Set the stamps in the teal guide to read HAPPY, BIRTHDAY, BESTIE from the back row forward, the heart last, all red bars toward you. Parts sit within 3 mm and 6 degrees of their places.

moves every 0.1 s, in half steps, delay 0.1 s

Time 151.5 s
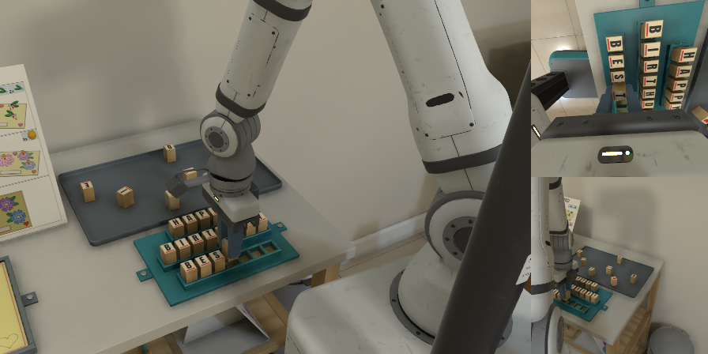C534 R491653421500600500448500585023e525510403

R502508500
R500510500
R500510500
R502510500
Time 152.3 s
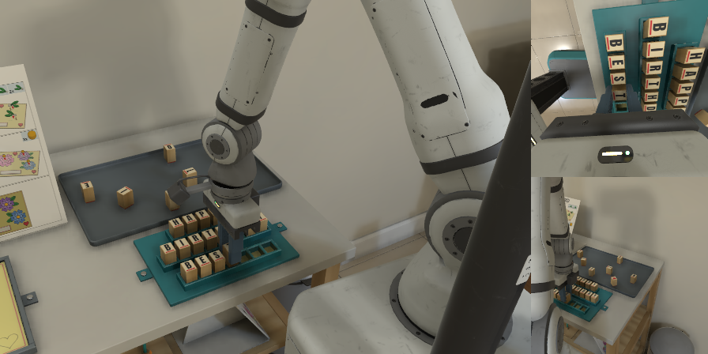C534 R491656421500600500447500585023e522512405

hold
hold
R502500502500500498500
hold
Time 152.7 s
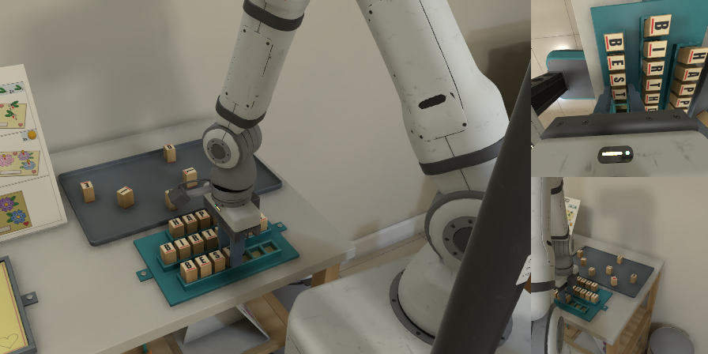C534 R491657421500600500447500585034e522512405

hold
hold
hold
R500482500
R498464500500502500500
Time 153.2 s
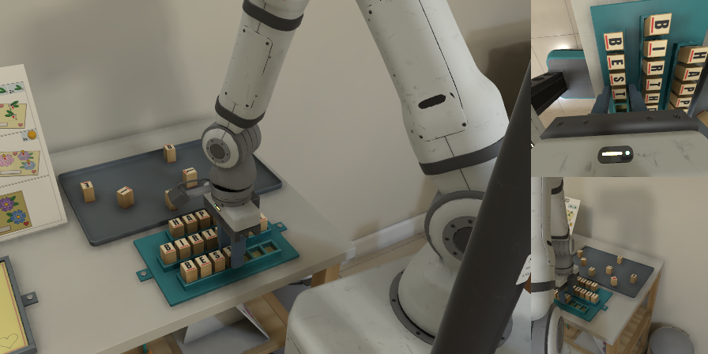C534 R491657421500600500447500585034e522512405

R489460508500512500500
R473468519500524500500
R445478541500542500500
R422482560500556500500
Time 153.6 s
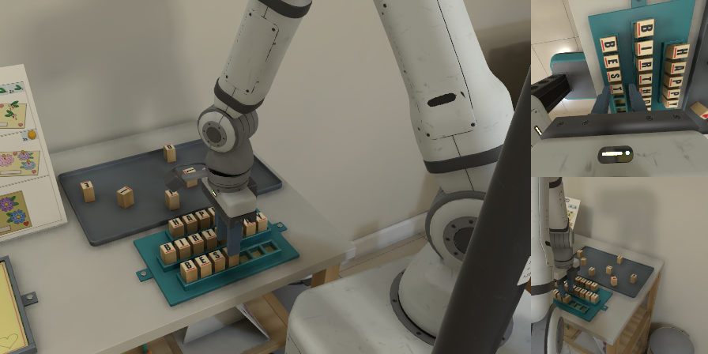C534 R488650424500600500457500591034e526510404

R404488575500564500500
R396492583500566500500
R392496584500566500500
R392500584502566500500
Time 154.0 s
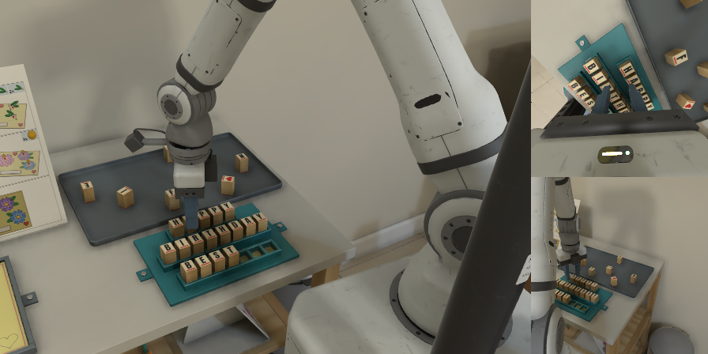C534 R468647439500600500501500600034e516518411

R392506584502568500500
R395510581502566502500
R406514573500556502500
R424516559500542502500
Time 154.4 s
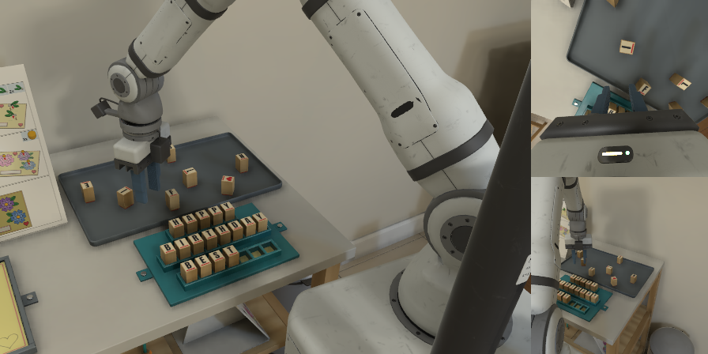C534 R446649456500600500546500589034e505531420

R450516538500524500500
R475512519
R491506506
hold
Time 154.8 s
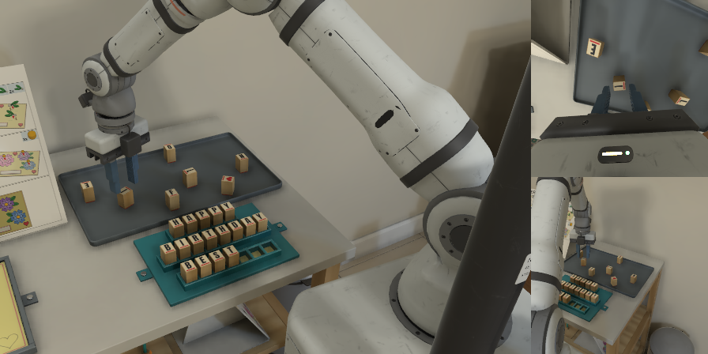C534 R437651463501600499559500581034e501538423

hold
hold
R502508500
R502518500500502502500
R502528500
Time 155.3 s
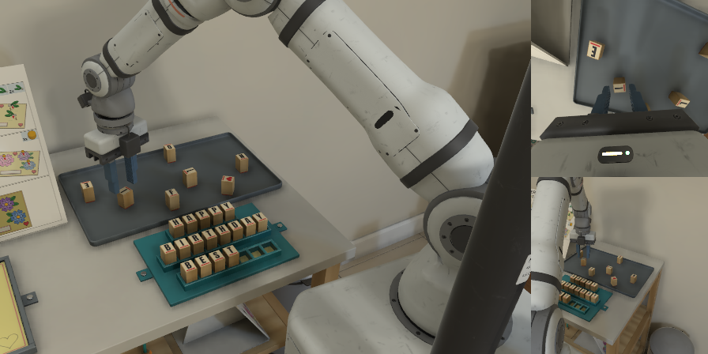C534 R437653463500600500559500581034e500539423

R500530500
R500522498
R500512500
hold
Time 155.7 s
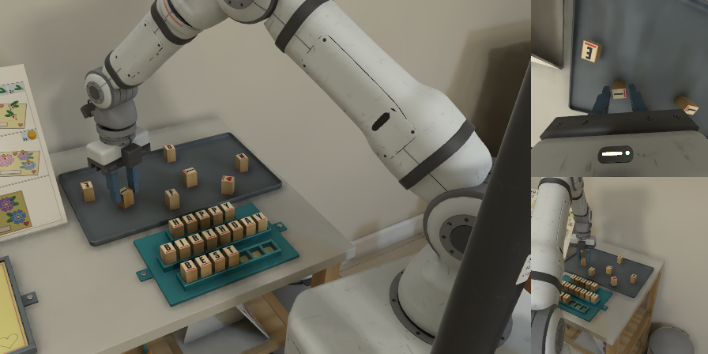C534 R437658463500600500559500580034e499541424

hold
R500500500500500500480
hold
hold
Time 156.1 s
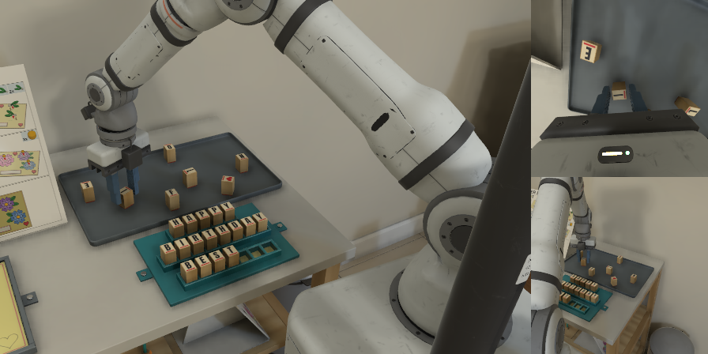C534 R437658463500600500559500580029e499541424

hold
hold
hold
R500484500
R500468500500502500500
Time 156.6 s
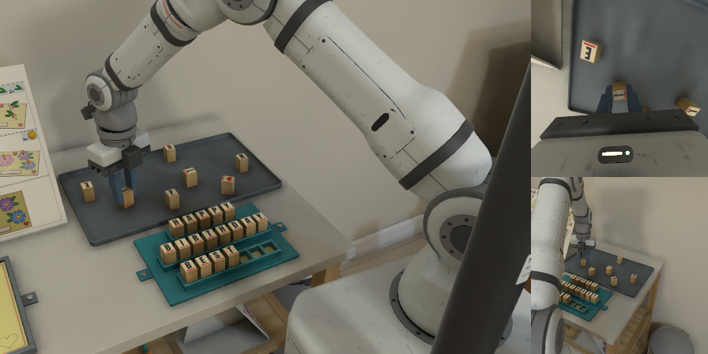C534 R437658463500600500559500580023e499541424

R500452498500514500500
R504448497500530498500
R516452489500552498500
R534460477500570500500
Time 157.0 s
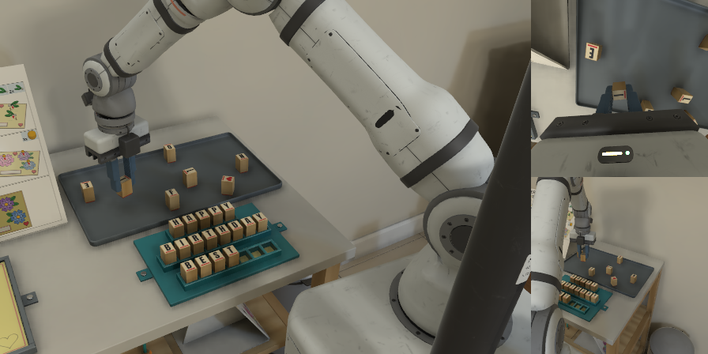C534 R437650463500600500567500574023e501537423

R567470457502580500500
R594476439502582500500
R614484425500582498500
R621490420500582498500
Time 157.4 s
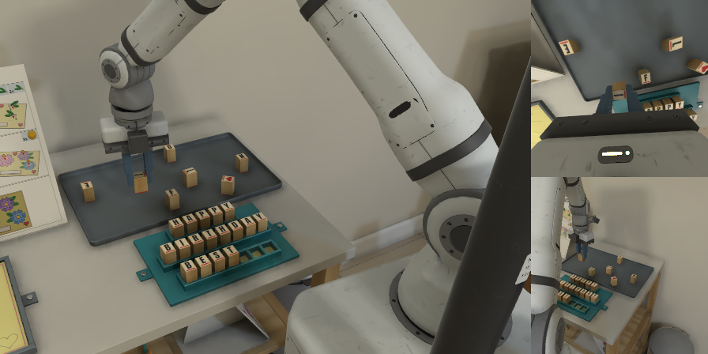C534 R449644455500600501595500530023e510525417

R625496419500582498500
R625500419500582500500
R623506420500584500500
R616510423500584498500
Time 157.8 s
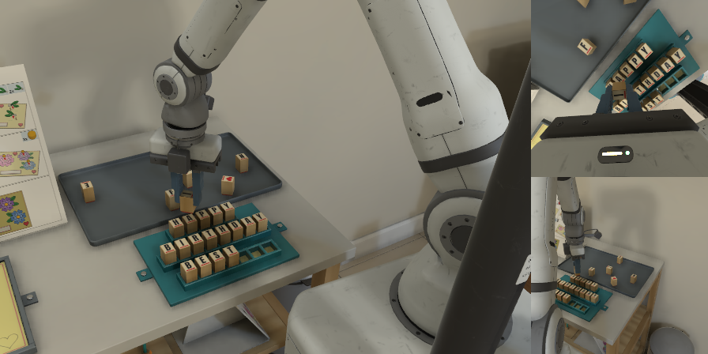C534 R478643437499600501594501466023e528509406

R596514437498582498500
R571518454498576498500
R540528474500558498500
R514534489500538498500
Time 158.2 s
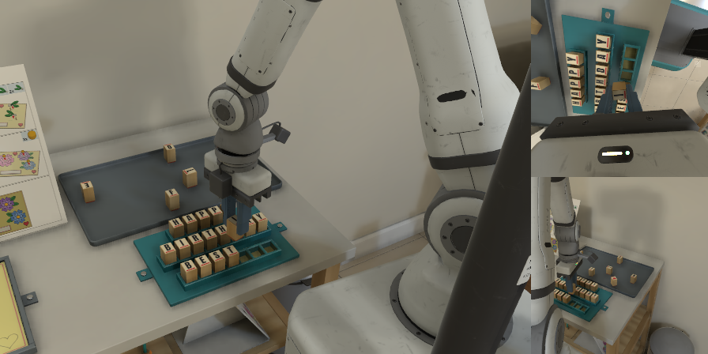C534 R496646425500600500562500421023e533506402

R502532498500518500500
R500524502
R500514500
R500506500
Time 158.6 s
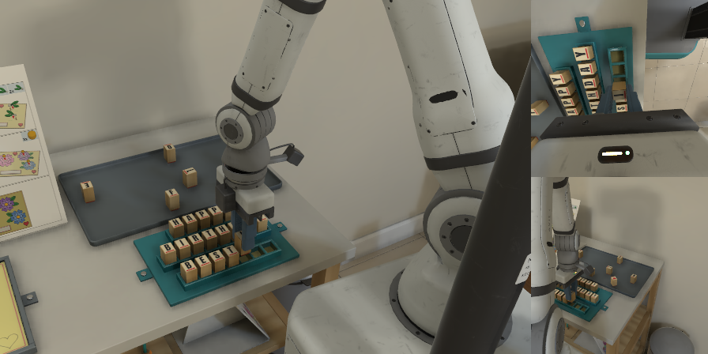C534 R497652425500600500552500415023e528509405

hold
hold
R500500500
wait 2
R502502500
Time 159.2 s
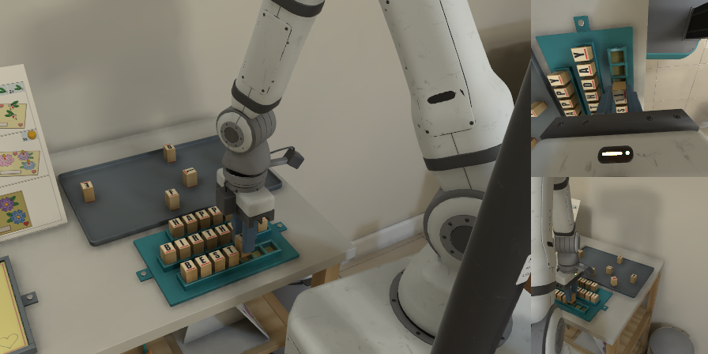C534 R496652425500600500552500415023e528509405

R502504500500502500500
R502506502
R502508502
R500510500
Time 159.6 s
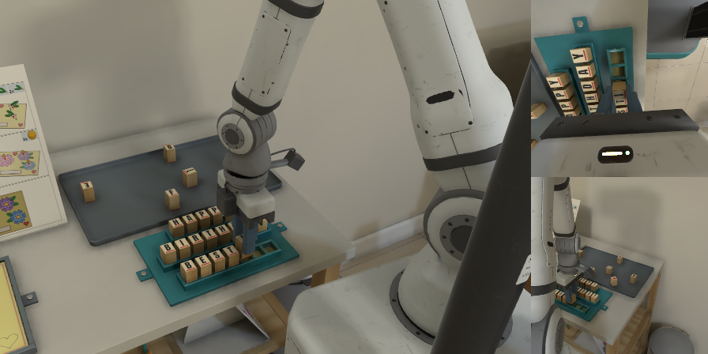C534 R497654425500600500552500414023e527509406

R500510500
R500510500
R500510500
R500510500
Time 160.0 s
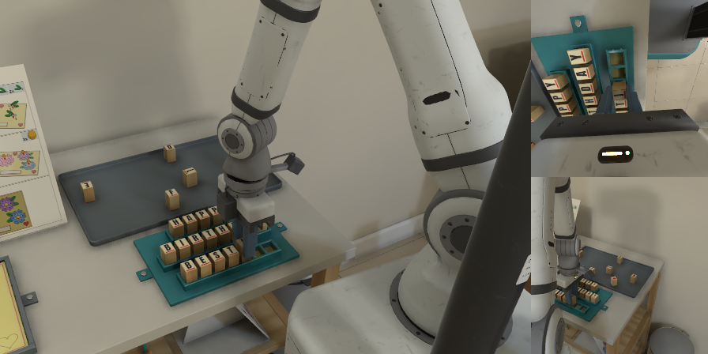C534 R497656425500600500552500414023e526511407

R500508500500500500511
R500504500
hold
hold
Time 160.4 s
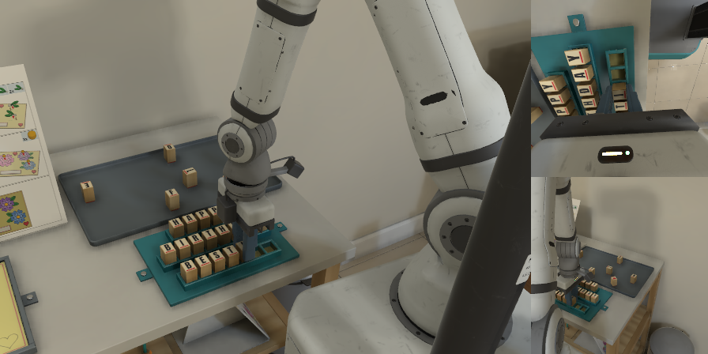C534 R497657425500600500552500414032e525511408

R500500500
hold
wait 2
R500482500
R498466500
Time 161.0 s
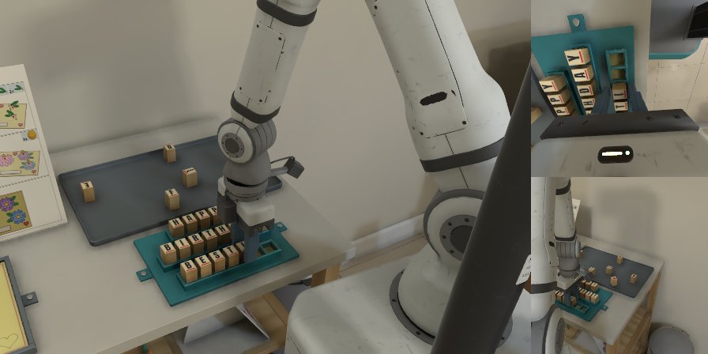C534 R497657425500600500552500414034e524511408

R489462506
R474470513
R444480529
R419486544
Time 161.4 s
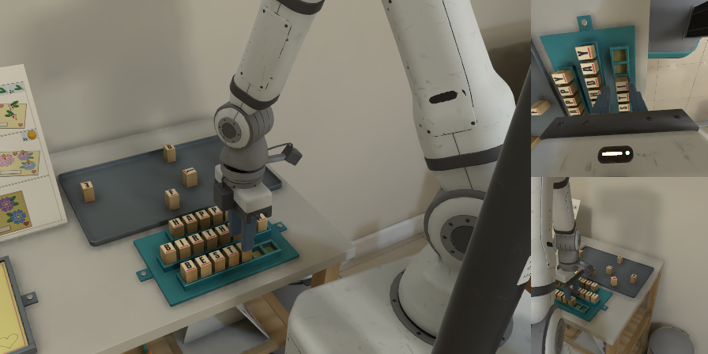C534 R493650427500600500552500414034e528509405

R398490554500502500500
R391492557
R389494560
R387496560
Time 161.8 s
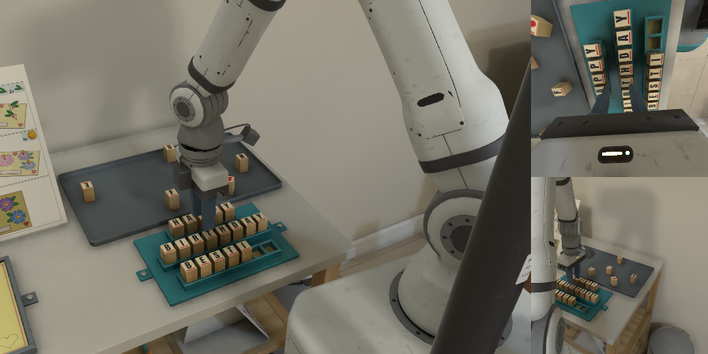C534 R475648436500600500551500414034e521513408

R387498560500502500500
R387500560
R389504560
R387506560
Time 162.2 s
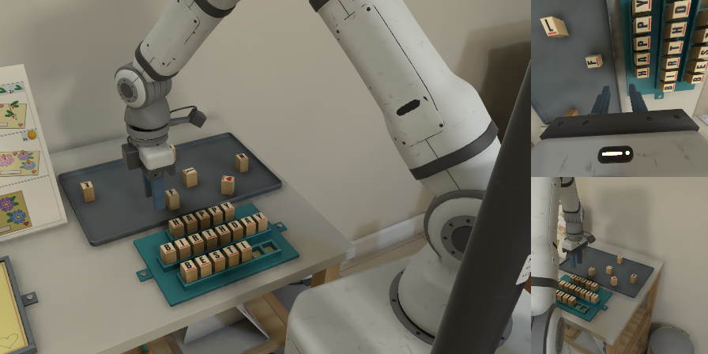C534 R450647450501600500550499413034e507528416

R387508558500502502500
R391508557
R404512551
R420514542
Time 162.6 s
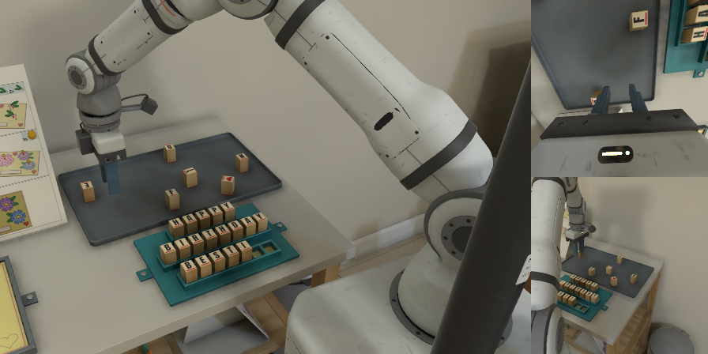C534 R427649461501600499549499413034e495545422

R448512526502500502500
R474508515
R491504506
hold
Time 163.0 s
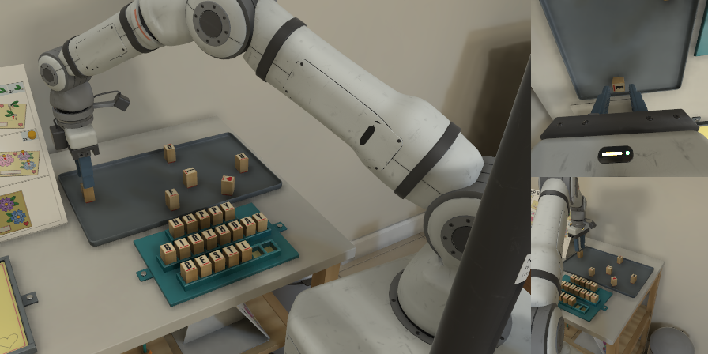C534 R418651466500600500549500413034e491554424

hold
hold
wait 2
R504508497500502500500
R504518497500504500500
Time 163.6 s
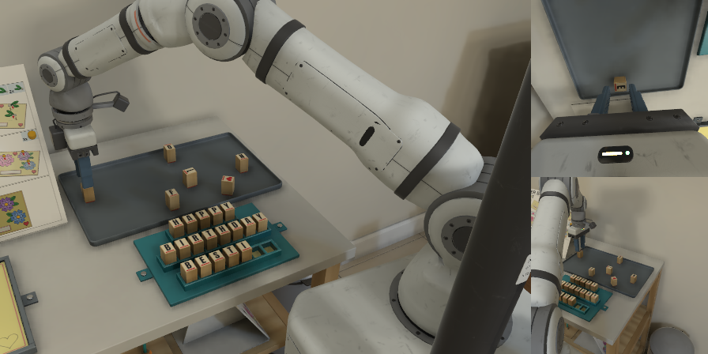C534 R418652466500600500549500413034e491554424

R504526497
R502528500
R502522500
R500514500
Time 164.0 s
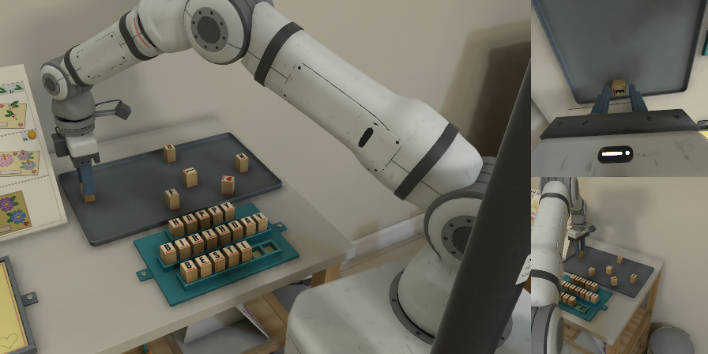C534 R418656466500600500548500412034e490555425

hold
hold
R500498500500500500480
hold
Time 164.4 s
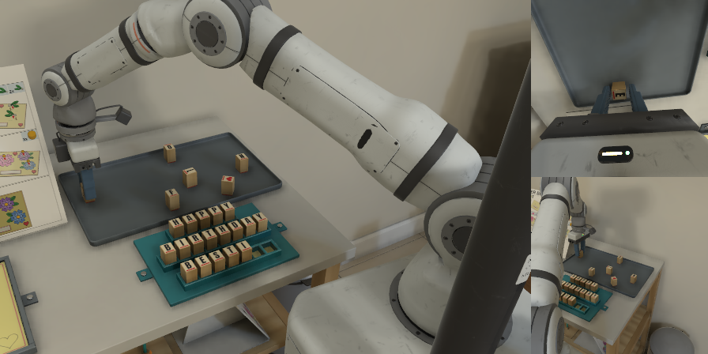C534 R418658466500600500548500412034e490557425

R500500500
hold
hold
hold
R500486500
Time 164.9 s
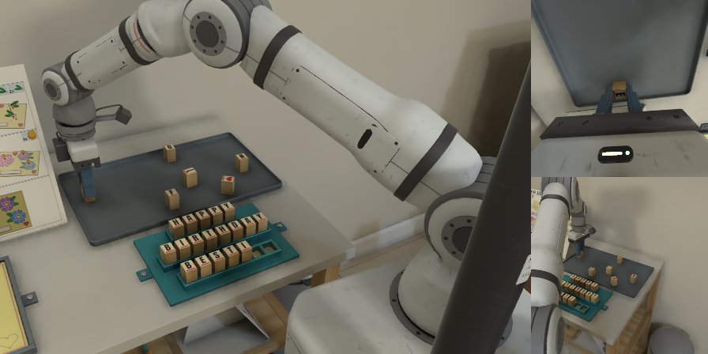C534 R418658466500600500548500412023e490557425

R500468500500498500500
R500452500500482500500
R504448497500462500500
R517454491500434500500
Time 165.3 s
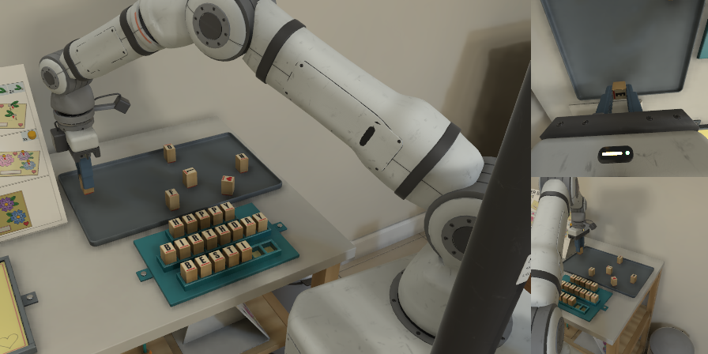C534 R418650466500600500558500419023e492552424

R535460483498412500500
R567472469498400500500
R594480458500398500500
R614486448500396500500
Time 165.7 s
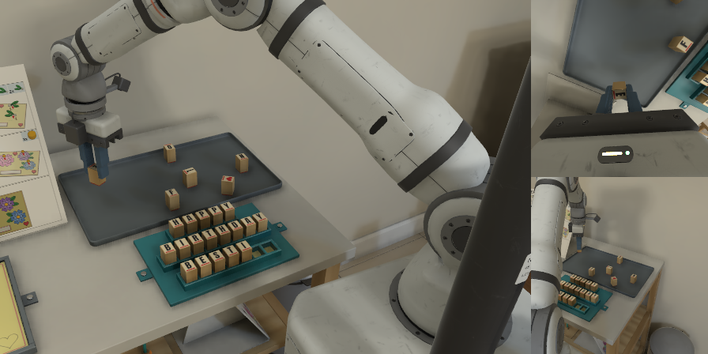C534 R428644462500600500593500463023e497542422

R622488444500396498500
R624492444498396498500
R624494444498396498500
R624498444500396498500
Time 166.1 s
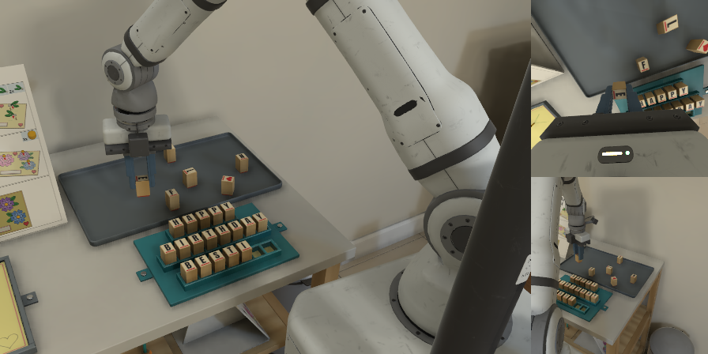C534 R455642449499600500590501543023e514520414

R624500444500396498500
R623502442500396498500
R624504444498396500500
R622508444498396500500
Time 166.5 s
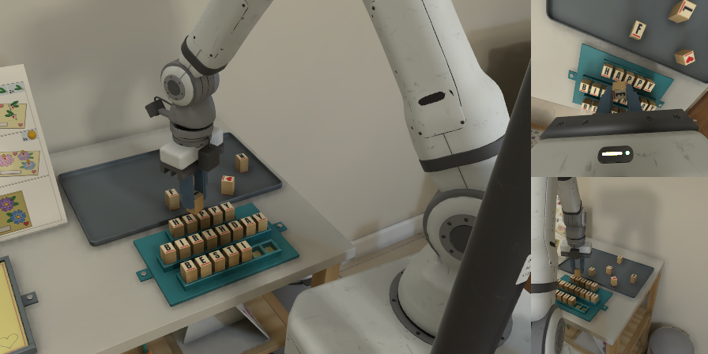C534 R477643439500600501546500589023e524512409

R616510447500396498500
R595512455500396498500
R569516469500404500500
R537524483500426500500
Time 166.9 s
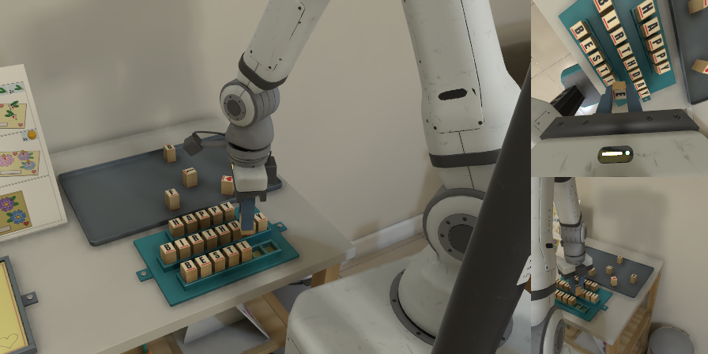C534 R500645429499600500468500595023e536505404

R515532493500452500500
R502532500500476498500
R500526500
R500514500
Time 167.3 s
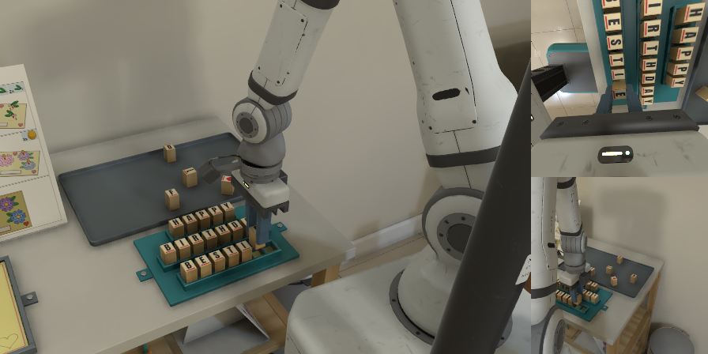C534 R502652428500600500448500585023e532507407

hold
R500502500
hold
hold
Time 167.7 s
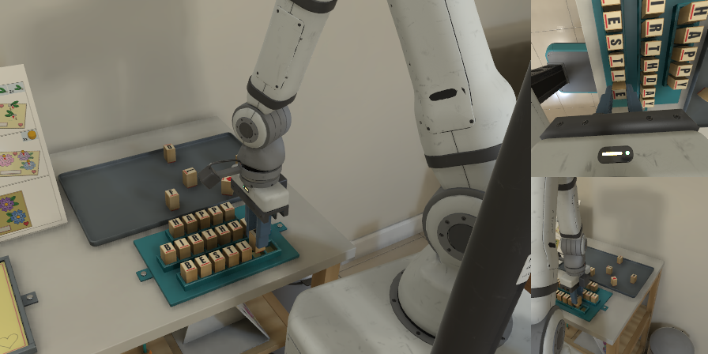C534 R502653428500600500448500585023e531508407

hold
R500502500
R500506500
R500508502
R500510502
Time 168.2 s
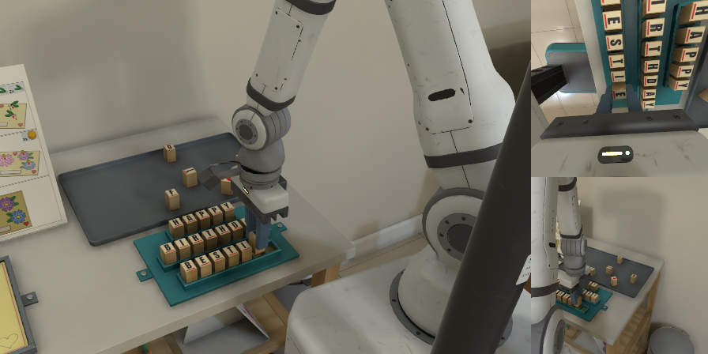C534 R502654428500600500448500585023e530509408

R500512500
R500512498
R500510500
R500510500
